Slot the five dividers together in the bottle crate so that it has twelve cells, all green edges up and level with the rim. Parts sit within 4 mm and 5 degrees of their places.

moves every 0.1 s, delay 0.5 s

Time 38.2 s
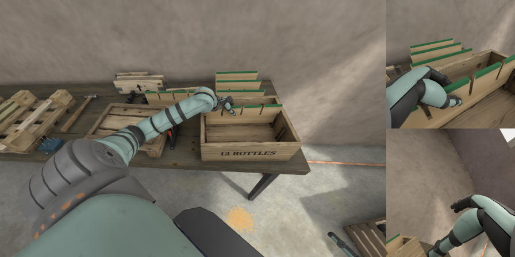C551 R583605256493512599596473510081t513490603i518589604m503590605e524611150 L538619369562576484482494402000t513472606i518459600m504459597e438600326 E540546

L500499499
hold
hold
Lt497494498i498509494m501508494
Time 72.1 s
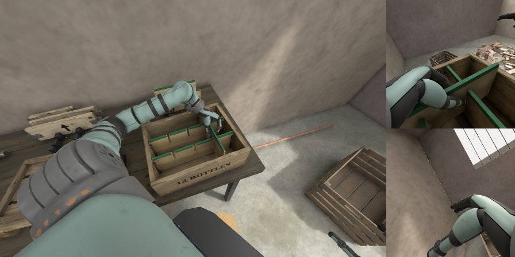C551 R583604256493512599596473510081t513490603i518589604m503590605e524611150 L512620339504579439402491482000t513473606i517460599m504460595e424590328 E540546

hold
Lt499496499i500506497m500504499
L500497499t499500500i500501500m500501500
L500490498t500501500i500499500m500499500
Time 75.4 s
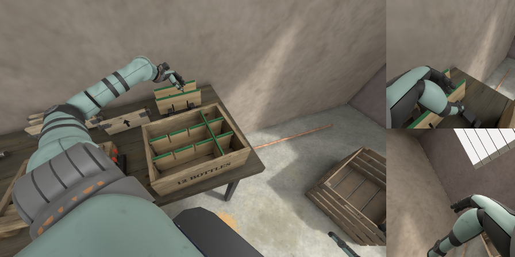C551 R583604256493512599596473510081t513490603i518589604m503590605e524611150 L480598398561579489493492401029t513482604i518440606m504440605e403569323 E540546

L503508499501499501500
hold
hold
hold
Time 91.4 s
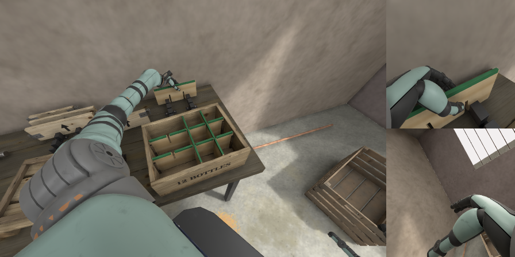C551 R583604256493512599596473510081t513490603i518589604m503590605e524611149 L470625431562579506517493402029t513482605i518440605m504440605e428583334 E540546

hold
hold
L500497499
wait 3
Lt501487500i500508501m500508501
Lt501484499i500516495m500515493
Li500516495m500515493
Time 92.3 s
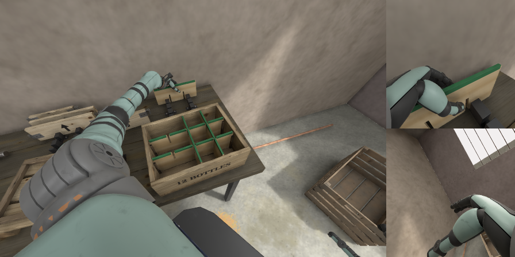C551 R583604256493512599596473510081t513490603i518589604m503590605e524611150 L470626431562579506518493402029t513482605i518440605m504440605e428583334 E540546

Lt501491499i499516494m500515492
Lt501490498i499514492m501513492
Lt501484496i499514492m501512492
Lt501478493m501511490
Lt501475491
Lt501473490
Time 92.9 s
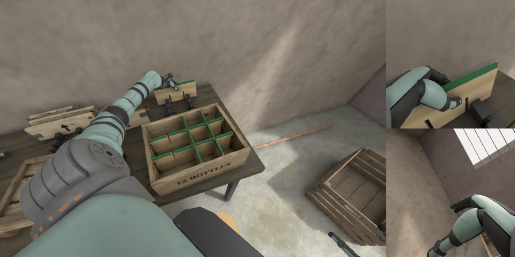C551 R583604256493512599596473510081t513490603i518589604m503590605e524611150 L470626431562579506518493402005t514471605i518454602m504453601e428583334 E540546

Lt501472489m500510492
Lt500471488
hold
L500496499
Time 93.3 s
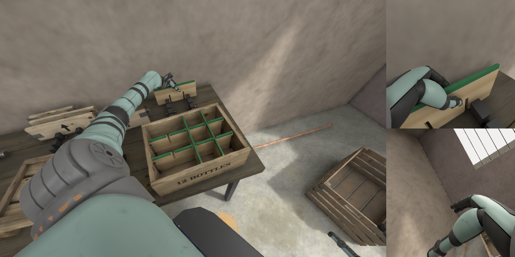C551 R583604256493512599596473510081t513490603i518589604m503590605e524611150 L470626431562579506517493402000t513473606i516460600m504460597e428583334 E540546

L500490499
L500481499
L499470499
L499461499
L500454499
L501450498
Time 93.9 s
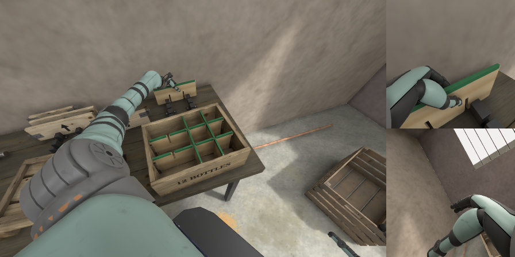C551 R583604256493512599596473510081t513490603i518589604m503590605e524611149 L470625431561579506517493402000t513472606i516460600m504459597e428583334 E540546

L500454498
L500460499
L501469499
L500479499
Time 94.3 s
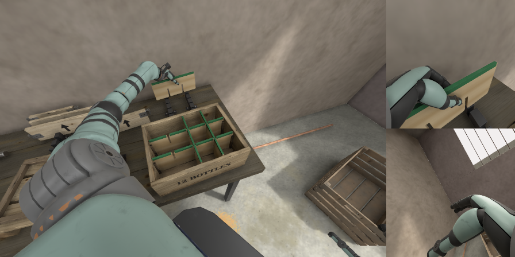C551 R583604256493512599596473510081t513490603i518589604m503590605e524611149 L470612431561579506518493402000t513472606i516459600m504459597e425578335 E540546

L500488499
hold
L500498498
hold
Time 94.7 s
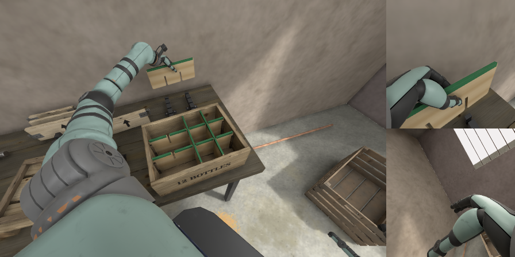C551 R583604256493512599596473510081t513490603i518589604m503590605e524611150 L470594431561579506518494402000t513472606i516459600m504459597e421569336 E540546

L500498497500501500500
L500498493500503500500
L501497487500505500500
L501497481500508500500
L500497475500511500500
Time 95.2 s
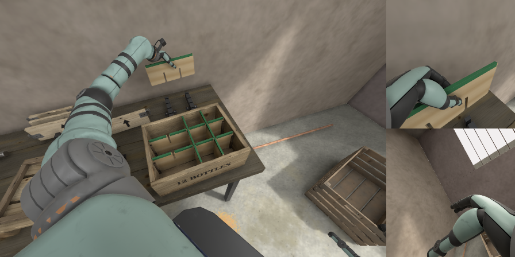C551 R583604256493512599596473510081t513490603i518589604m503590605e524611149 L470590431562579506518493402000t513472606i516459600m504459597e421567337 E540546

L500496468500514500500
L501497463500516500500
L502497460500517500500
L502497459499518500500
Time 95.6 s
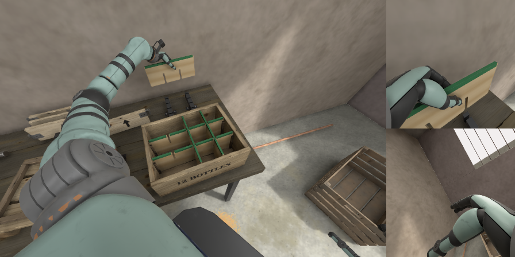C551 R583604256493512599596473510081t513490603i518589604m503590605e524611149 L471590427562579502512493401000t513472606i516459600m504459597e419567335 E540546

L501497459499519500500
L501497459500519500500
L502497458500519500500e489509486
L502497458499519500500e490507487
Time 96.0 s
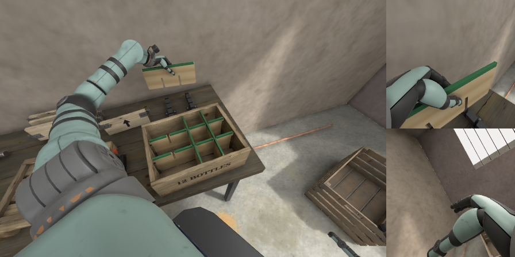C551 R583604256493512599596473510081t513490603i518589604m503590605e525611149 L471590410560579488487494401000t513472606i516459600m504459597e408567328 E540546

L502497458499519500500e491505488
L502497458499519500500e491504488
L502497458499519500500
L503497458500519500500
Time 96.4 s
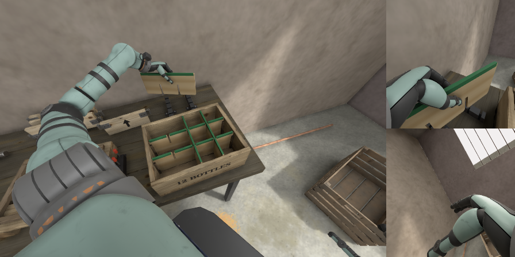C551 R583604256493512599596473510081t513490603i518589604m503590605e525611150 L471589394555579474464494407000t513472606i516459600m504459597e403568323 E540546

L503497459500519500500
L502498459499519500500
L502497458499519500500
L503497458499519500500
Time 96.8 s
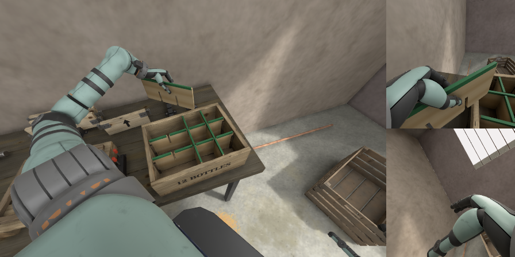C551 R583604256493512599596473510081t513490603i518589604m503590605e525611150 L471589376545579459439494421000t513472606i516459600m504459597e398571317 E540546

L503497458500518500500
L503497458500518500500
L503497460499518500500
L503499462499517500500
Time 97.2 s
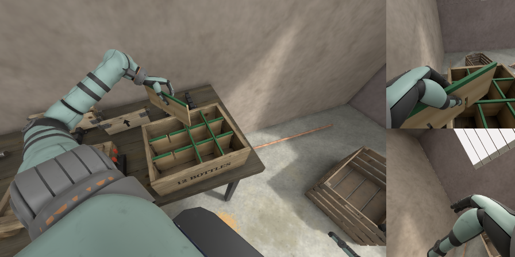C551 R583604256493512599596473510081t513490603i518589604m503590605e525611150 L472588355530580447418494444000t513472606i516459600m504459597e394571312 E540546

L502502468500514500500
L502506475500511500500
L502510486499507500500e502509498
L501511494
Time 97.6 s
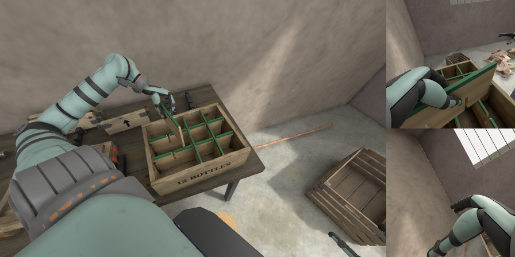C551 R583604256493512599596473510081t513490603i518589604m503590605e525611150 L472588337515580441406494468000t513472606i516459600m504459597e392571309 E540546

L500506498
hold
hold
L501498499
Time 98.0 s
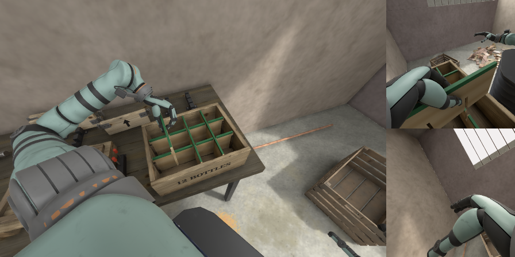C551 R583604256493512599596473510081t513490603i518589604m503590605e524612150 L472590327505580440402494483000t513472606i516459600m504459597e391571307 E540546

hold
hold
hold
L501499499
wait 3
L501501499501500500500
L501504499
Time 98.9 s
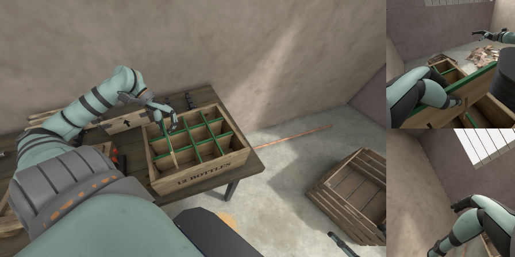C551 R583605256493512599596473510081t513490603i518589604m503590605e525612150 L472594326504579439401493484000t513472606i516459600m504459597e392574307 E540546

L501504499501500501500
L501504499
L500504499
L500503499
L501503499
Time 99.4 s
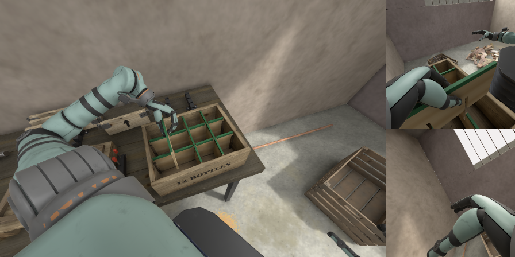C551 R583605256493512599596473510081t513490603i518589604m503590605e525612150 L472595326505580440401494484000t513472606i516459600m504459597e392575306 E540546

L501503500
L500503500
L500503499
hold
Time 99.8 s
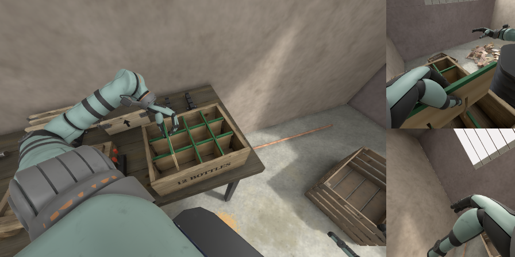C551 R583605256493512599596473510081t513490603i518589604m503590605e525612150 L472597326504580440402493484000t513472606i516459600m504459597e392576306 E540546

hold
hold
L501503499500501500500
L501509499
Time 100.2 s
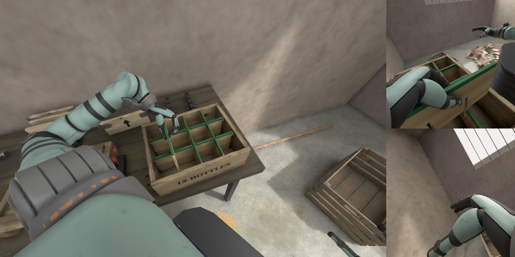C551 R583605256493512599596473510081t513490603i518589604m503590605e525612150 L472599326504580440402493484000t513472606i516459600m504459597e392577306 E540546

L501515499
L501520499
L500523499e505519492
L500525499
